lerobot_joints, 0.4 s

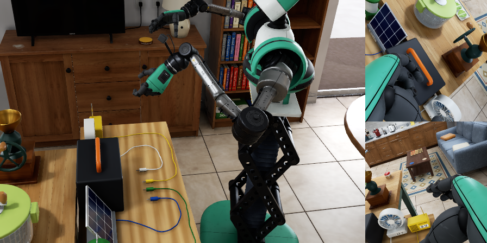R joints 12 75 2 130 -105 43 -106, 459 -184 1287, 25 78 -57, 97 -22 12, 96, tips 15 -12 123, 21 106 124, 4 106 125, -13 107 122, -28 104 102. L joints 42 64 -25 128 43 -90 147, 510 278 1261, 75 -43 -50, -23 -88 42, 38, tips 16 -8 120, 16 -78 109, 6 -44 75, -10 -40 66, -21 -39 59. Torso joints 407. Base. Camera 296 1630 1980, 3 -84 -54, -100 -6 4
{"right_j1.pos": 11.9, "right_j2.pos": 74.8, "right_j3.pos": 1.8, "right_j4.pos": 130.3, "right_j5.pos": -104.9, "right_j6.pos": 43.1, "right_j7.pos": -106.4, "right_grip.pos": 100, "right_thumb_x.pos": 14.9, "right_thumb_y.pos": -12.0, "right_thumb_z.pos": 123.1, "right_index_x.pos": 21.1, "right_index_y.pos": 105.6, "right_index_z.pos": 124.2, "right_middle_x.pos": 3.9, "right_middle_y.pos": 106.3, "right_middle_z.pos": 125.3, "right_ring_x.pos": -12.6, "right_ring_y.pos": 106.7, "right_ring_z.pos": 121.6, "right_little_x.pos": -28.1, "right_little_y.pos": 104.4, "right_little_z.pos": 102.2, "left_j1.pos": 41.9, "left_j2.pos": 64.3, "left_j3.pos": -24.9, "left_j4.pos": 127.8, "left_j5.pos": 42.5, "left_j6.pos": -90.4, "left_j7.pos": 146.7, "left_grip.pos": 39, "left_thumb_x.pos": 15.6, "left_thumb_y.pos": -7.8, "left_thumb_z.pos": 119.7, "left_index_x.pos": 16.0, "left_index_y.pos": -77.7, "left_index_z.pos": 109.1, "left_middle_x.pos": 6.0, "left_middle_y.pos": -43.6, "left_middle_z.pos": 74.6, "left_ring_x.pos": -9.8, "left_ring_y.pos": -40.1, "left_ring_z.pos": 66.2, "left_little_x.pos": -21.2, "left_little_y.pos": -39.3, "left_little_z.pos": 59.3, "t1.pos": 407.0, "forward.pos": 0.0, "left.pos": 0.0, "turn_left.pos": 0.0}

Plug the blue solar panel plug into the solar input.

{"right_j1.pos": 12.0, "right_j2.pos": 74.8, "right_j3.pos": 1.7, "right_j4.pos": 130.3, "right_j5.pos": -104.9, "right_j6.pos": 43.1, "right_j7.pos": -106.4, "right_grip.pos": 100, "right_thumb_x.pos": 14.9, "right_thumb_y.pos": -12.0, "right_thumb_z.pos": 123.1, "right_index_x.pos": 21.1, "right_index_y.pos": 105.6, "right_index_z.pos": 124.3, "right_middle_x.pos": 3.9, "right_middle_y.pos": 106.3, "right_middle_z.pos": 125.3, "right_ring_x.pos": -12.6, "right_ring_y.pos": 106.7, "right_ring_z.pos": 121.6, "right_little_x.pos": -28.1, "right_little_y.pos": 104.4, "right_little_z.pos": 102.2, "left_j1.pos": 35.4, "left_j2.pos": 63.1, "left_j3.pos": -32.2, "left_j4.pos": 120.9, "left_j5.pos": 29.8, "left_j6.pos": -85.5, "left_j7.pos": 152.6, "left_grip.pos": 17, "left_thumb_x.pos": 16.8, "left_thumb_y.pos": -25.4, "left_thumb_z.pos": 106.7, "left_index_x.pos": 16.6, "left_index_y.pos": -67.6, "left_index_z.pos": 107.8, "left_middle_x.pos": 6.4, "left_middle_y.pos": -43.5, "left_middle_z.pos": 75.2, "left_ring_x.pos": -10.1, "left_ring_y.pos": -40.1, "left_ring_z.pos": 65.9, "left_little_x.pos": -21.0, "left_little_y.pos": -39.4, "left_little_z.pos": 59.2, "t1.pos": 407.0, "forward.pos": 0.0, "left.pos": 0.1, "turn_left.pos": 0.0}
